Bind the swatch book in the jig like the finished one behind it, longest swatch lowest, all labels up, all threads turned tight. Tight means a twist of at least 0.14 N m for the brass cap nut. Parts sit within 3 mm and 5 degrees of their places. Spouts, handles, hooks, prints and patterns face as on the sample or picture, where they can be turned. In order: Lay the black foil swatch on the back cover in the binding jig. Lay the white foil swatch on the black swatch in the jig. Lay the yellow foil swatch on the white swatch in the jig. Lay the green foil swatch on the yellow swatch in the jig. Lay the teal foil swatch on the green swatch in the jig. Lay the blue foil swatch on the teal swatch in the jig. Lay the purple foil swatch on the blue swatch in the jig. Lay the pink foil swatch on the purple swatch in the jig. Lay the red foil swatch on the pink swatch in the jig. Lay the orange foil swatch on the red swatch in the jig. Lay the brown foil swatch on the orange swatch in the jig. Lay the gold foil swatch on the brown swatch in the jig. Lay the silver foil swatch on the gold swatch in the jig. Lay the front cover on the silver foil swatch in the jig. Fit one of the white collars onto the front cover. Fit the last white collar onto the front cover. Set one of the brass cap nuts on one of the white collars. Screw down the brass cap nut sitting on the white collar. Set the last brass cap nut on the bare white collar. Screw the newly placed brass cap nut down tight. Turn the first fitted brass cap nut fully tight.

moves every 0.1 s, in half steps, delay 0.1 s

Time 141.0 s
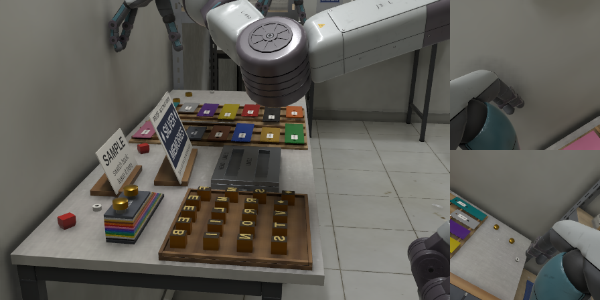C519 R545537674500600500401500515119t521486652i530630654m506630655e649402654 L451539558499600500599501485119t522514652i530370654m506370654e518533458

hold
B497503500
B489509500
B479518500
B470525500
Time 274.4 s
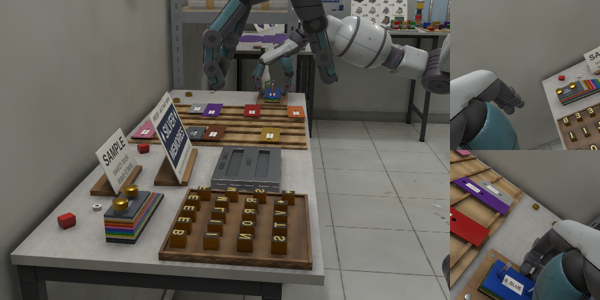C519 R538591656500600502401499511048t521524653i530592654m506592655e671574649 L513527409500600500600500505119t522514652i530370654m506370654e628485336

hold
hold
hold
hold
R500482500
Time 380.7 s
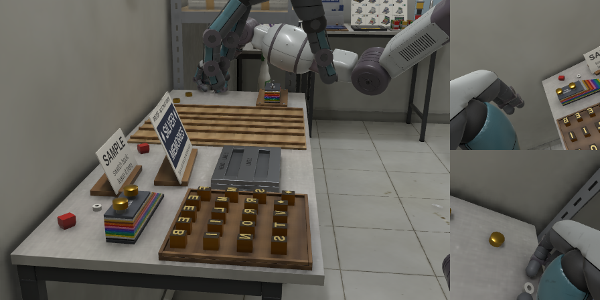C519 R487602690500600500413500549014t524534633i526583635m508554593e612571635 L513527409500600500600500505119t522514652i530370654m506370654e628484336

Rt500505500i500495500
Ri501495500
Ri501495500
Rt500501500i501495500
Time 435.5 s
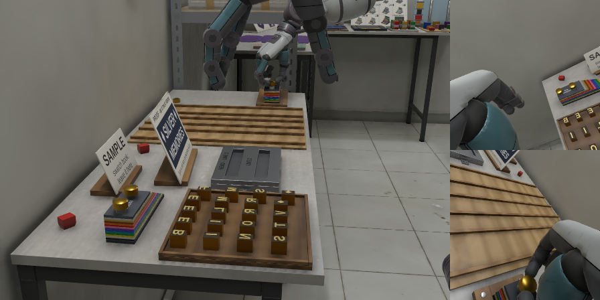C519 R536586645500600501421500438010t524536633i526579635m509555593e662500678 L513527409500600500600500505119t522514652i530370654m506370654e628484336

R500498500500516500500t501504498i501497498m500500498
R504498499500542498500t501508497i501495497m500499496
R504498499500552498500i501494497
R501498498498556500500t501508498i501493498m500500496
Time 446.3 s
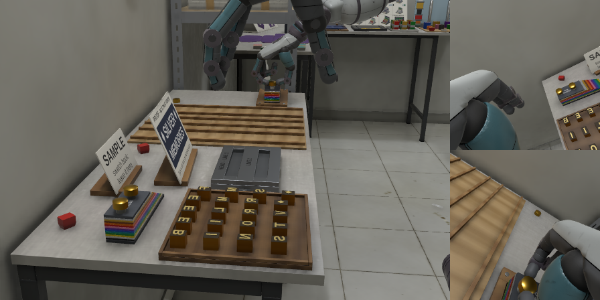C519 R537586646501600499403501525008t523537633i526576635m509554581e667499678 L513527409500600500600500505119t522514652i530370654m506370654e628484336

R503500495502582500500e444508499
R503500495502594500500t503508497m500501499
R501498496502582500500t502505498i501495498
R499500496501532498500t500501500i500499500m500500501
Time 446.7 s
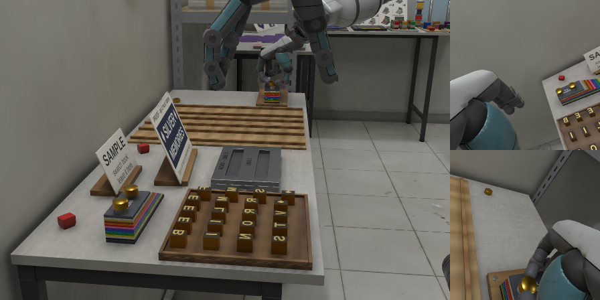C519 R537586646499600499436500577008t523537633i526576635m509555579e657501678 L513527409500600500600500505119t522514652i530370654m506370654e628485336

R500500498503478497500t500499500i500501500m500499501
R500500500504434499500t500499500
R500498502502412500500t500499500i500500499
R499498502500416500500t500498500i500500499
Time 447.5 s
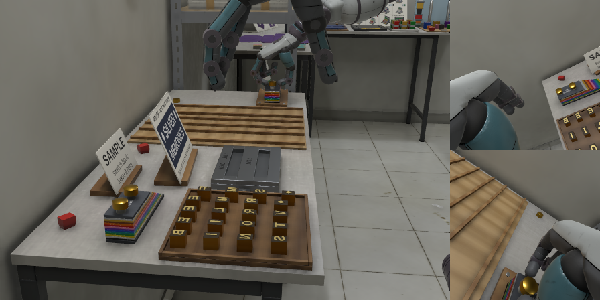C519 R536586645501600501401501510015t523532633i526580635m509554580e667500678 L513527409500600500600500505119t522514652i530370654m506370654e628484336

R497500503498442500500t501502500m500500507
R496500501498444500500m500500508
R498500500498458500500m500500507
R498498500498480500500
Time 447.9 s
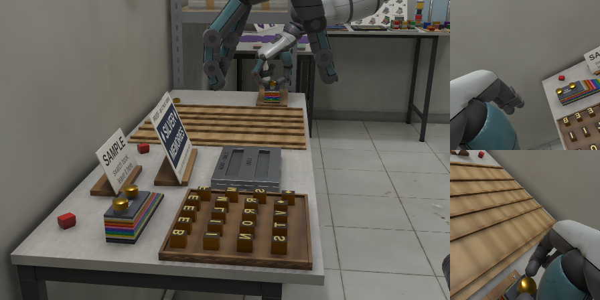C519 R536586645500600501405500469014t524533634i526582635m509554588e667500678 L513527409500600500600500505119t522514652i530370654m506370654e628484336

R500500500
hold
hold
Rt500501499
R500500500500494500500i500498500m500500501
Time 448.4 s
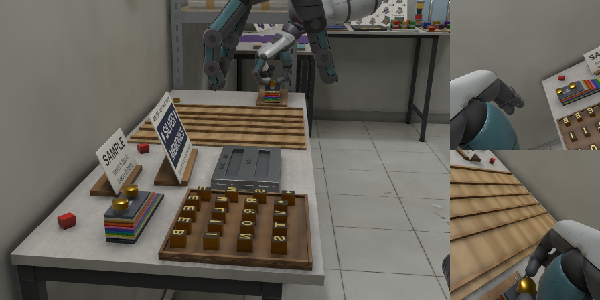C519 R536586645500600500406500465014t524533634i526582635m509554592e666500678 L513527409500600500600500505119t522514652i530370654m506370654e628484336

R500500500502474500500i500495500
R498500500502454500500e471498501
R496500501500444500500i500495500
R496498501500454500500t500500501i500495500
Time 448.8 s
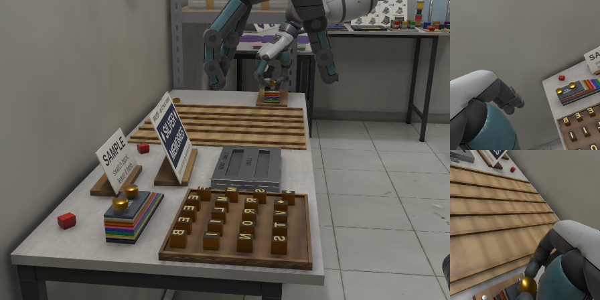C519 R536586645500600501417500444011t524534633i526578635m509554592e663500678 L513527409500600500600500505119t522514652i530370654m506370654e628484336

R500502498500488500500t500502500i500498499
R500502502500522498500t501505499i501497498m500500497
R502500501500544498500t501509497i501495497m500499496
R502500501500554500500i501494497
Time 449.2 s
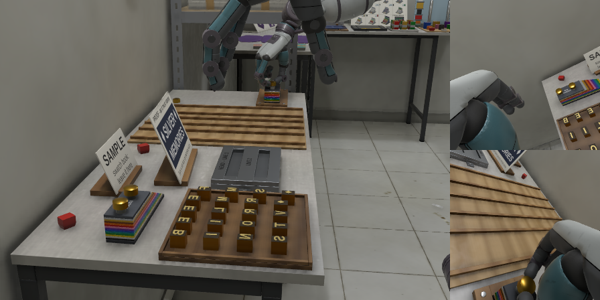C519 R536586646501600500418501443009t524535633i527576635m509554591e661500678 L513527409500600500600500505119t522514652i530370654m506370654e628484336

R502500500499556502500t501509497i501492497m500500496
R502500500498556500500m500500496
R501500498500556500500m500500496
R501500498500556500500m500500496
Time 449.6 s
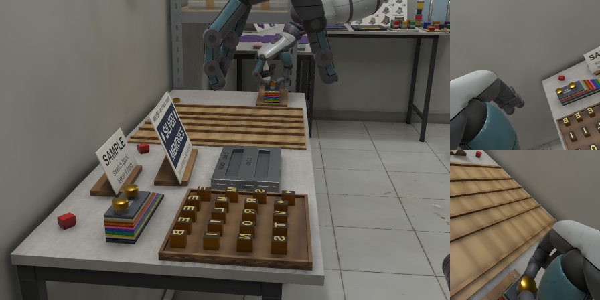C519 R536586646501600499402501480008t523536633i526576635m509554586e667499678 L513527409500600500600500505119t522514652i530370654m506370654e628484336

R501500498500556502500
R501500498500560500500m500500496
R503500497500566500500
R503500497502572500500m500501498
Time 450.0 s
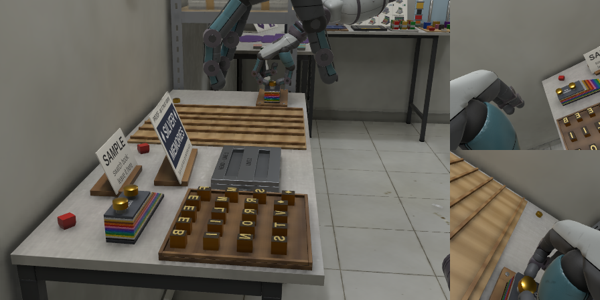C519 R537586646501600499403501523008t523537633i526576635m509554581e667499678 L513527409500600500600500505119t522514652i530370654m506370654e628484336

R501500496502580500500e446510499
R501502496502592500500m500502499
R501500496502588500500t502505498i501494498m500501499
R501500496501544498500t500502499i500498499m500499500
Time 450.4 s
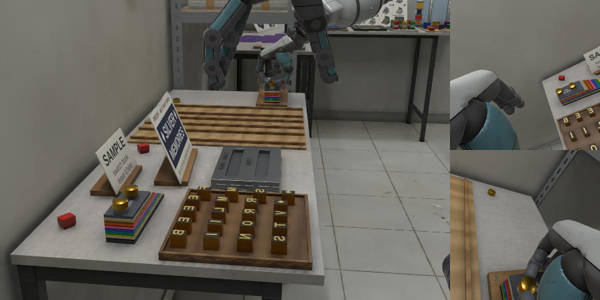C519 R537586646499600499433500575008t523537633i526576635m509555579e658501678 L513527409500600500600500505119t522514652i530370654m506370654e628484336

R499500496503488497500t500499500i500501500
R500500498504440499500
R498500500502414500500t500498500
R499498502500414500500i500500499
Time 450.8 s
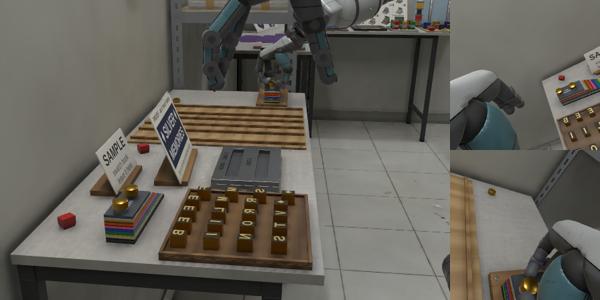C519 R537586645500600500422500563010t523536633i526578636m509554580e657502678 L513527409500600500600500505119t522514652i530370654m506370654e628484336

R499500502500424502500t500496500i500503499
R498500500499430502500t501495500i499507499m500500505
R499500502499434502500t501498500i500504500
R497498503499440502500t501501500m500500507
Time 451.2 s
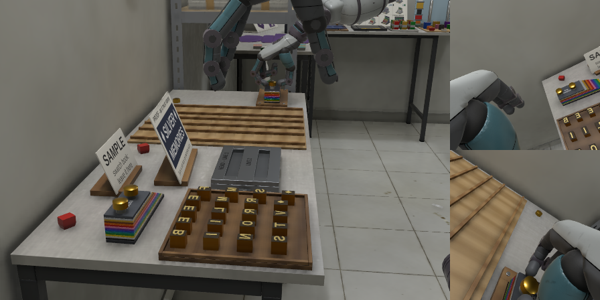C519 R536586645501600501401501512017t523531633i526583635m509554582e666500678 L513527409500600500600500505119t522514652i530370654m506370654e628484336

R497498503500444500500t501503500i500499500m500500507
R496498501500446500500m500500507
R496500501498444500500i500498500m500501505
R498500500498444500500t500504500i500495500e478500501
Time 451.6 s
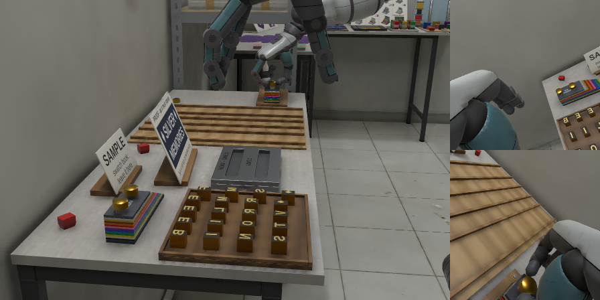C519 R536586646500600501404501471014t524533633i526583635m509554591e667499678 L513527409500600500600500505119t522514652i530370654m506370654e628484336

R498500500500444500500
R496498499500442500500t500501500i501495500
R498500499500458500500t500498500i501495500
R498498499498496499500t500501499i500498499
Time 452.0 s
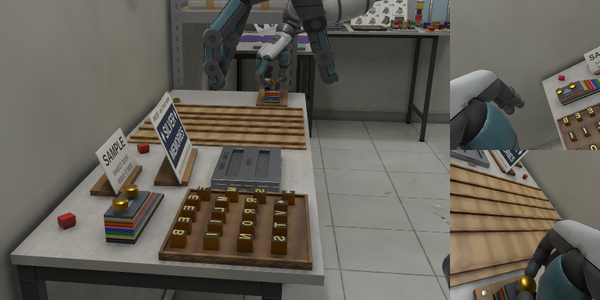C519 R536586645499600500424500435011t524535633i526577635m509554592e661500678 L513527409500600500600500505119t522514652i530370654m506370654e628484336

R502500501500528498500t500506498i500497498m500500497
R504500501500546498500t501509497i501495497m500499496
R504498499498554500500
R502498500498556500500t501508497i501493497m500500496
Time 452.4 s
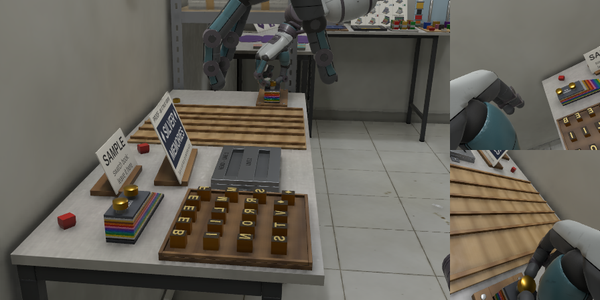C519 R536586646501600500412501453009t524536632i527576635m509554589e663500678 L513527409500600500600500505119t522514652i530370654m506370654e628484336

R502498500500556500500m500500496
R501500498500558500500i501492497m500500496
R501498498500558500500m500500496
R501498498500556500500
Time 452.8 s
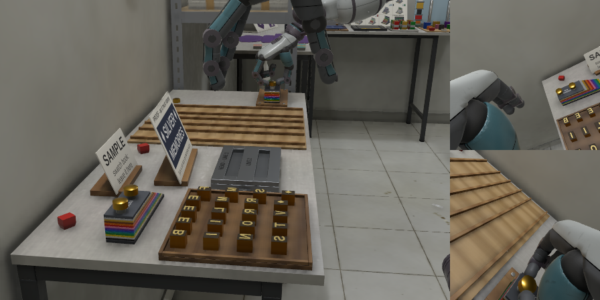C519 R536586646501600499400501493008t523537632i526576635m509554585e667499678 L513527409500600500600500505119t522514652i530370654m506370654e628484336

R501500498500560500500t502508498m500500496
R501500498500568500500
R501498498502574500500e461502501
R501500496502582500500m500502498
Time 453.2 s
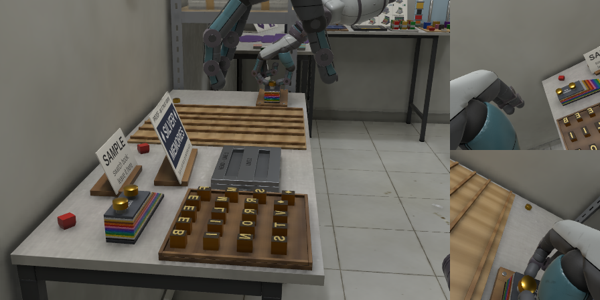C519 R537586646501600498407501538008t523537633i526576635m509554580e666500678 L513527409500600500600500505119t522514652i530370654m506370654e628484336

R501500496502596500500
R501500496502584500500t502505498i501495498m500501500
R499500496504532499500t500501500i500499500m500498501
R500500498503478497500t500499500i500501500
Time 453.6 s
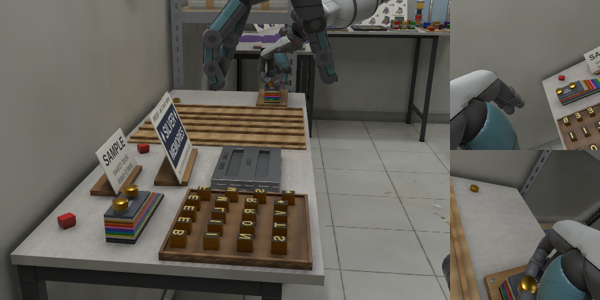C519 R537586646499600499443500582009t523537633i526577635m509556579e653502678 L513527409500600500600500505119t522514652i530370654m506370654e628484336

R500500500501434498500
R500500502502414500500t500499500
R499498502500416502500t500499500i500500499
R498500500500426502500t500495500i500503499
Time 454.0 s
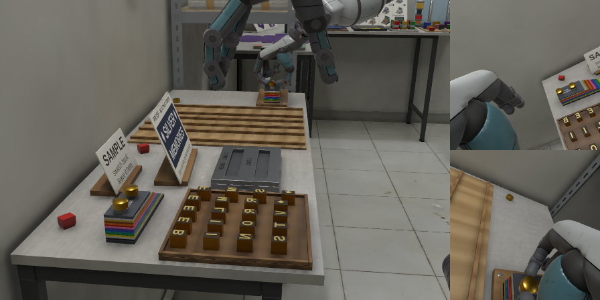C519 R537586646501600501412501547010t523535633i526579636m509554580e661501678 L513527409500600500600500505119t522514652i530370654m506370654e628484336

R498500500499430502500t500497500i500501499
R497498503499436502500i499502500
R497498503499442502500t501502500i500502500m500500505
R498500500498444500500m500500508
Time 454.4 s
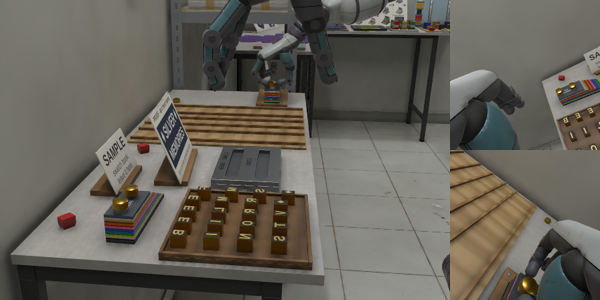C519 R536586646500600501400500499015t523532633i526581635m509554580e667499678 L513527409500600500600500505119t522514652i530370654m506370654e628484336

R498500500500444500500m500501509
R496498501500458500500m500501507
R498498500498480500500m500501505
R500500500498494500500
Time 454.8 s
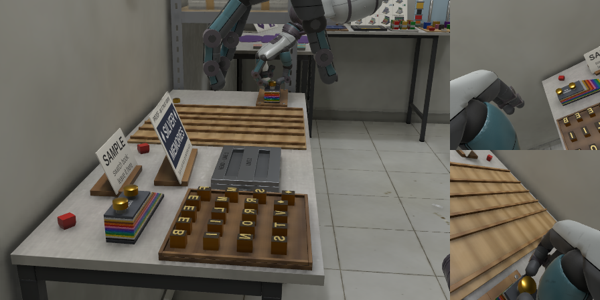C519 R536586646500600501406500466014t524534633i526582635m509554590e666500678 L513527409500600500600500505119t522514652i530370654m506370654e628484336

R500500500
hold
R500500500500488500500t500503500i500497501
R500500500500466500500t500505500i500496501e480498501
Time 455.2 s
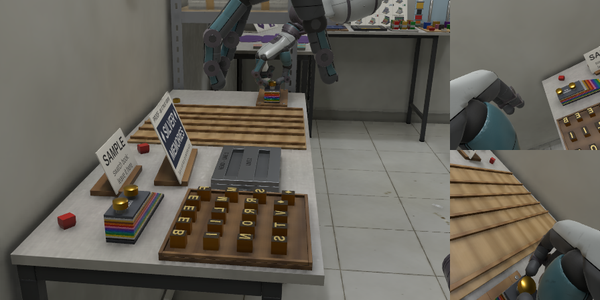C519 R536586646500600500407500464014t524534633i526582635m509555592e666500678 L513527409500600500600500505119t522514652i530370654m506370654e628484336

R498502499501448498500t501500500i500496500
R496500499502444500500t500498500i500495500
R498500499500466500500t500500499i500498499
R500498498498502499500t500505498i501496498m500500498
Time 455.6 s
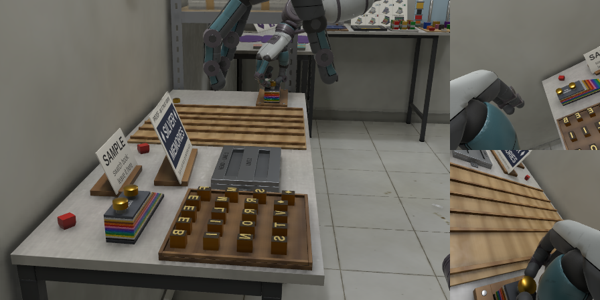C519 R536586645500600501425500434011t524534633i526577636m509555592e661500678 L513527409500600500600500505119t522514652i530370654m506370654e628484336

R502498500498532499500t500509497i501495497m500499496
R502498500500550500500i501494497
R504498499500556500500t501509497i501493497m500500496
R502498500500556500500m500500496
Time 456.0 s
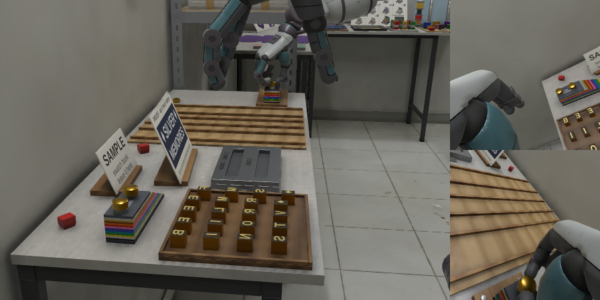C519 R536586645501600500411501455008t523536633i526576635m509554589e663500678 L513527409500600500600500505119t522514652i530370654m506370654e628484336

R501500498500556500500m500500496
R501498498500558500500t502508497m500500496
R503498497499558502500m500500496
R501498498500556502500
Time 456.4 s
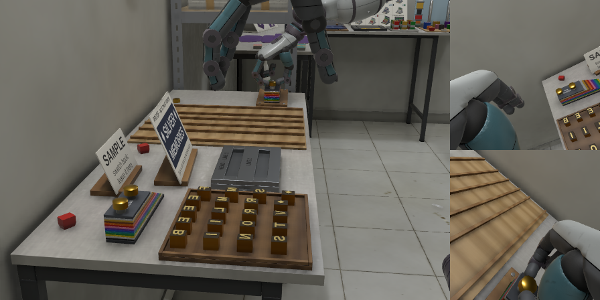C519 R536586646501600500400501495008t523537633i526576635m509554583e667499678 L513527409500600500600500505119t522514652i530370654m506370654e628484336

R501498498500562500500m500501497
R501500498500570500500
R501500496502574500500e457504500
R501500496502584500500
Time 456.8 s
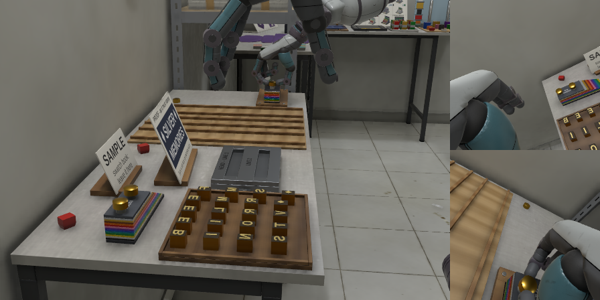C519 R537586646501600499409501540008t523537633i526576635m509555580e665500678 L513527409500600500600500505119t522514652i530370654m506370654e628484336

R501498496502598500500
R501500496502574500500t502504499i501496499
R499500496504520499500t500500499i500499500
R500498498502468500500t500499500i500501500
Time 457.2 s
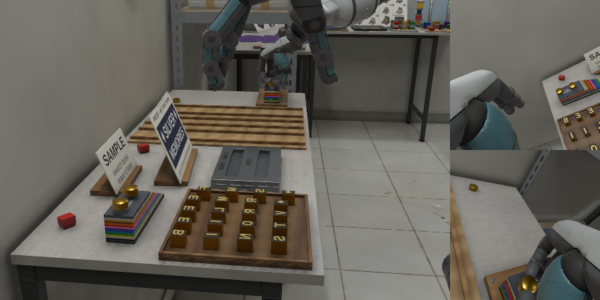C519 R537586646500600499443500582009t523537633i527577635m509555580e652502677 L513528409500600500600500505119t522514652i530370654m506370654e628484336

R500498500502428500500
R500498502502412501500t500499500i500500499
R499498502500418502500t500498500i500500499
R498500500499426502500t500495500i500503499
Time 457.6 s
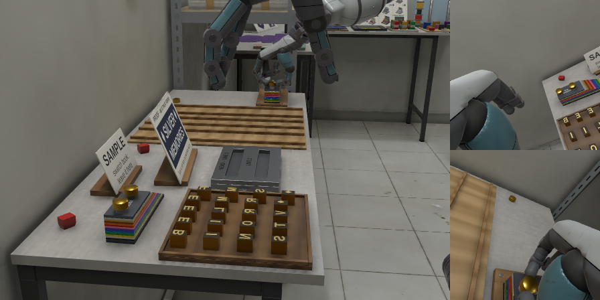C519 R537586645501600501410500544011t523536632i526579635m509555580e661500678 L513527409500600500600500505119t522514652i530370654m506370654e628484336

R496500499499432502500t500499500i500501499
R497498503499438502500i500502500
R497498503499442502500m500499506
R499500502500444500500t501500501m500499509
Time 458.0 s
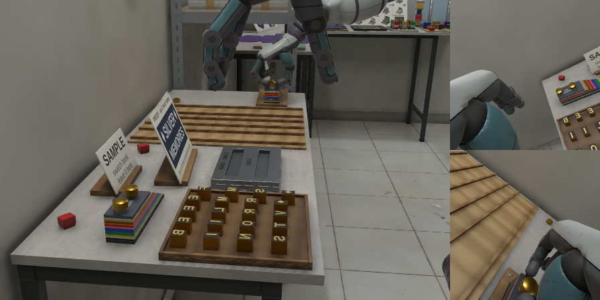C519 R536586645501600500400501497014t523534633i526581634m509555580e667499678 L513527409500600500600500505119t522514652i530370654m506370654e628484336

R498500500500444500500i500500501m500500512
R496498499500444500500t501503501i500497501
R496500499500444500500t500505500i500496501e476498502
R498500499498444500500t500502500i500495500
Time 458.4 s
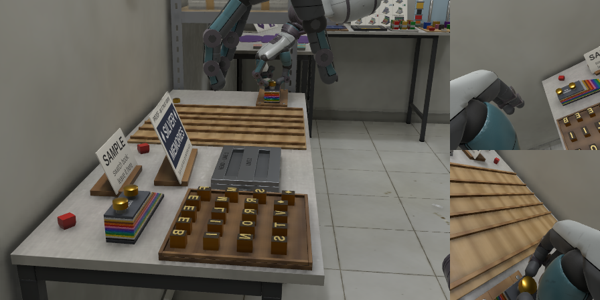C519 R536586645500600501410501457012t524535634i526580635m509555592e665500678 L513527409500600500600500505119t522514652i530370654m506370654e628484336

R498498500498444500500t500499500i501495500
R498500499500472498500t500501499i500498499
R498500500500510498500t501505497i501496497m500499497
R502500501500538498500t501509496i501494496m500499496
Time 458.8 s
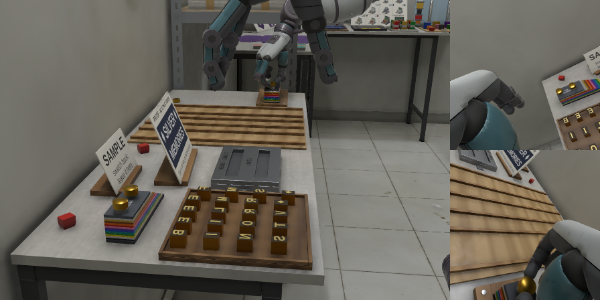C519 R535586645500600500424500435010t524535634i526577635m509555593e660500678 L513527409500600500600500505119t522514652i530370654m506370654e628484336

R504500501498550500500
R502498500498554500500t501509497i501493497m500500496
R502498500500554500500i501493498m500500496
R502498500500556500500m500500496
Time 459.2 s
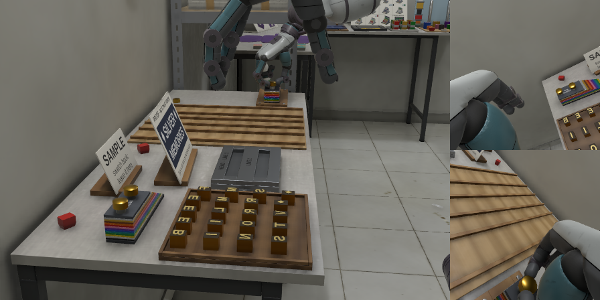C519 R536586646501600499406501465008t524537633i527576634m509554588e665499678 L513527409500600500600500505119t522514652i530370654m506370654e628484336

R501498498500556500500m500500496
R501498498500556500500
R501498498500556502500i501493497m500500496
R503500497502562500500
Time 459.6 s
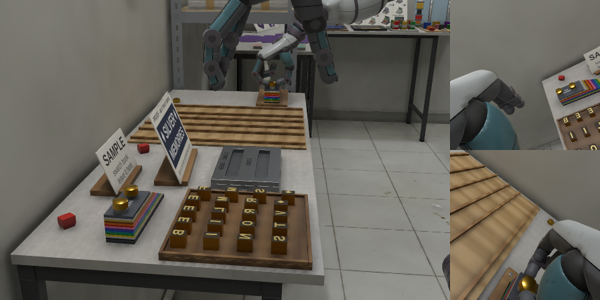C519 R536586646501600499400501506008t523537633i526576635m509554583e667499678 L513527409500600500600500505119t522514652i530370654m506370654e628484336

R503500497502570500500m500501497
R501498498502576500500e457506500
R501500498500586500500
R501500498500596498500m500501499
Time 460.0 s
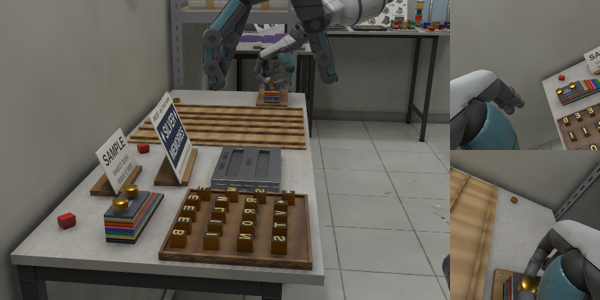C519 R537586646500600499416500555008t523537633i526576635m509555580e663500678 L513527409500600500600500505119t522514652i530370654m506370654e628484336

R503500497501568498500t501504499i501496499e433510494
R501500498503516497500t500500499i500499500m500499500
R500500498503462497500t500499500i500501500m500499501
R500500500504424499500t500499500
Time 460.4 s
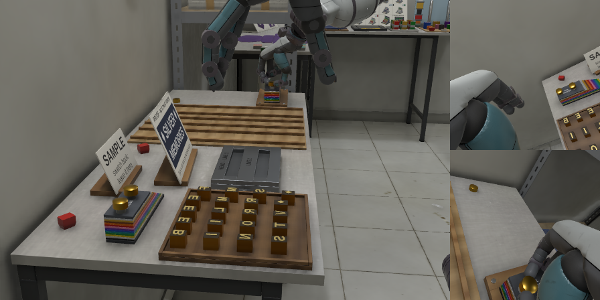C519 R537586645500600499438500579009t523536633i526577636m509555579e653502678 L513528409500600500600500505119t522514652i530370654m506370654e628484336

R500498502502412501500t500499500i500500499
R500498502500418500500t500498500i500501500
R499500502498428500500t500495500i499505499m500500501
R496500501499432502500t501499500i500503499m500499505
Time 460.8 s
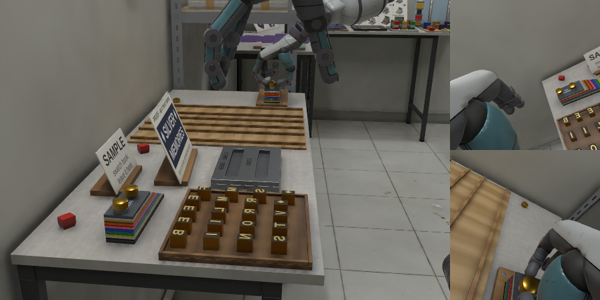C519 R537586645501600501405501530012t523534633i526580636m509555580e664500678 L513527409500600500600500505119t522514652i530370654m506370654e628484336

R497500503499436502500t501500500i500503499m500499506
R499498502500442502500m500500507
R499498502500444500500t500501500i500500501m500500507
R498500500498446500500m500500506
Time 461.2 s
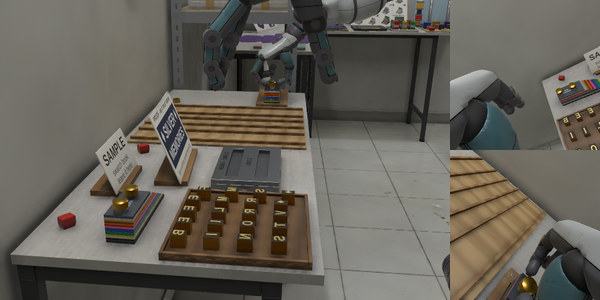C519 R536586645500600501401500486015t524533633i526583635m509554587e667499678 L513527409500600500600500505119t522514652i530370654m506370654e628484336

R496500499498464500500
hold
Rm499501501
R502498500500500500500
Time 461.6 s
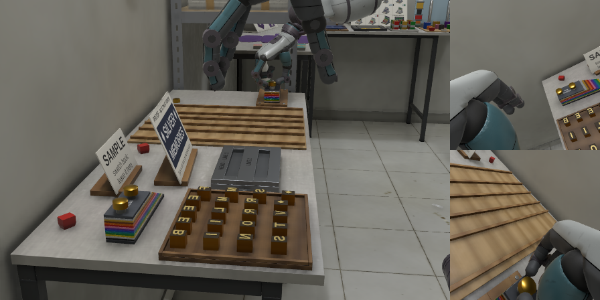C519 R536586645500600500406500465014t524534633i526583636m509554592e666499678 L513527409500600500600500505119t522514652i530370654m506370654e628484336

R500500500500498500500t500499500i500498499
R500502500500480500500i500495499
R498502500500458500500i500495500
R498500500500446500500i500495500e465500500
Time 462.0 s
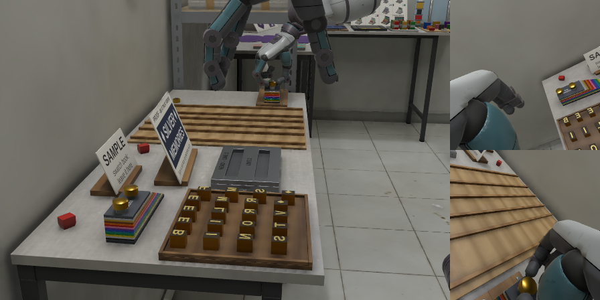C519 R536586645500600500410500456013t524533633i526579635m508555593e665499678 L513527409500600500600500505119t522514652i530370654m506370654e628484336

R498500499500446498500i500495500
R498498499500476500500t500501500i500499500
R500500502500514500500t500503499i500498498m500500499
R504498501500540498500t501507498i501496497m501500496
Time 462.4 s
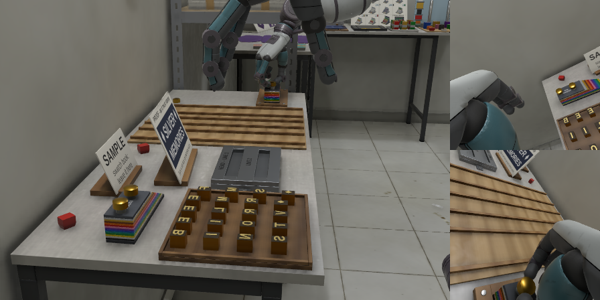C519 R535586645500600500424500435012t524533633i526576636m508555592e659500678 L513528409500600500600500505119t522514652i530370654m506370654e628484336

R504498501500550500500t501508498i501493497
R502498500500554500500t501506498m500500496
R502498500498556500500t501507498i501492497m500500496
R502498500498556500500t501508498m500500496
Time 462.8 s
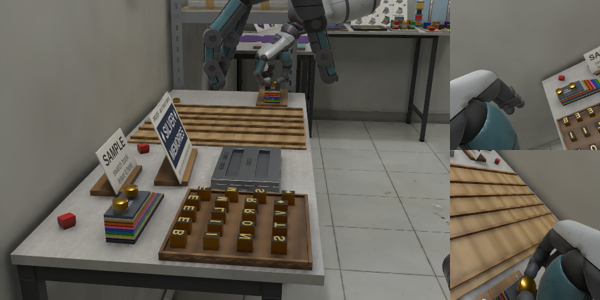C519 R536586646501600500406501466009t524536633i527576635m509555588e665499678 L513527409500600500600500505119t522514652i530370654m506370654e628484336

R501498498500556502500m500500496
R501498498500556502500t501508497m500500496
R501500498500558500500
R501500498500564500500m500500496
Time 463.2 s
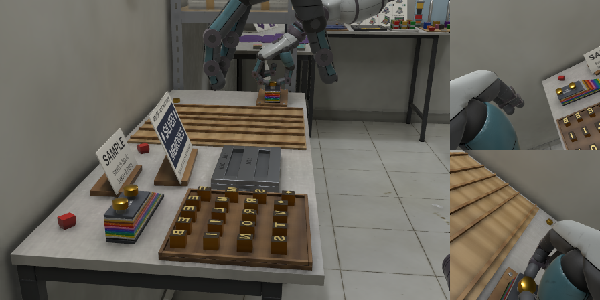C519 R537586646501600499400501507009t523536633i526576635m509555582e668499678 L513527409500600500600500505119t522514652i530370654m506370654e628484336

R501500498502570500500
R501498498502576500500e457506500
R501500498502586500500
R501500496502598500500t502506498i501493497m500501499e412510495
